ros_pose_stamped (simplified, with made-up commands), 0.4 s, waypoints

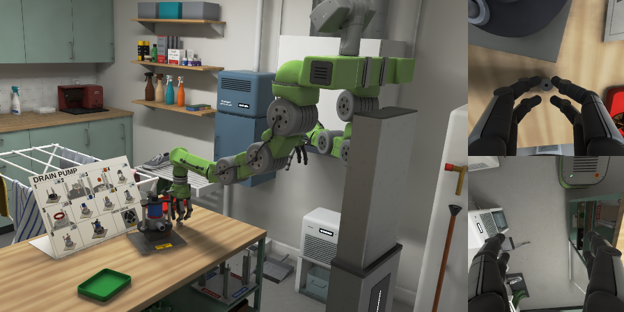R 465 -394 210, 0 0 -100, 0 100 0, 126, tips 18 -74 147, 18 74 147, -18 74 147, -18 -74 147. L 626 160 44, 0 0 -100, 100 -7 0, 14, tips 19 15 147, 18 -15 147, -18 -15 146, -18 15 147. Base. Camera -624 1213 759, 65 -71 -26, -73 -68 5
right_pose: {position: {x: 0.4651, y: -0.3941, z: 0.2095}, orientation: {x: 0.000, y: -1.000, z: -0.001, w: 0.001}}
right_gripper: {position: 0.1261}
right_thumb: {thumb_x: 0.0184, thumb_y: -0.0738, thumb_z: 0.1467}
right_index: {index_x: 0.0184, index_y: 0.0736, index_z: 0.1467}
right_middle: {middle_x: -0.0184, middle_y: 0.0736, middle_z: 0.1467}
right_ring: {ring_x: -0.0184, ring_y: -0.0736, ring_z: 0.1467}
left_pose: {position: {x: 0.6256, y: 0.1598, z: 0.0441}, orientation: {x: -0.731, y: -0.682, z: 0.001, w: 0.000}}
left_gripper: {position: 0.0142}
left_thumb: {thumb_x: 0.0185, thumb_y: 0.0152, thumb_z: 0.1471}
left_index: {index_x: 0.0184, index_y: -0.0150, index_z: 0.1468}
left_middle: {middle_x: -0.0184, middle_y: -0.0150, middle_z: 0.1465}
left_ring: {ring_x: -0.0184, ring_y: 0.0152, ring_z: 0.1466}
base: {forward: 0.0000, left: 0.0000, turn_left: 0.000}

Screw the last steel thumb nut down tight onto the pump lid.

left_pose: {position: {x: 0.6255, y: 0.1587, z: 0.0166}, orientation: {x: -0.731, y: -0.682, z: 0.001, w: 0.000}}
left_gripper: {position: 0.0143}
left_thumb: {thumb_x: 0.0188, thumb_y: 0.0154, thumb_z: 0.1473}
left_middle: {middle_x: -0.0184, middle_y: -0.0148, middle_z: 0.1464}
left_ring: {ring_x: -0.0184, ring_y: 0.0145, ring_z: 0.1466}
base: {forward: 0.0000, left: 0.0001, turn_left: 0.000}
